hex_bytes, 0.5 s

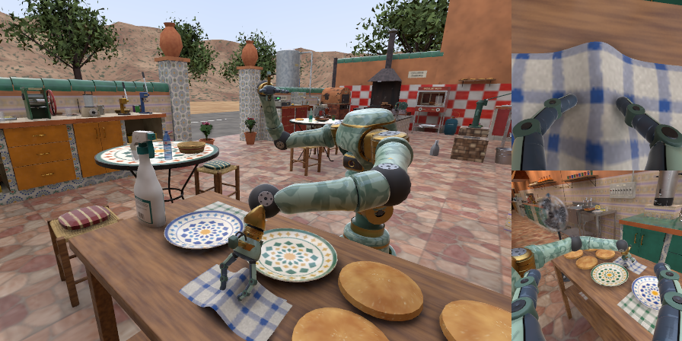R 64 -5 988, 16 7 -98, -99 -2 -16, 83, tips 0 -50 96, 0 49 97. L -41 342 399, -35 81 -47, -80 -1 60, 29, tips 0 20 96, 0 -20 97. Camera 1167, 0 28 96, 100 0 0

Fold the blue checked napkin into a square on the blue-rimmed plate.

8008008008008008000008008008008008008007C6800859800800800DF38007B8801800841800
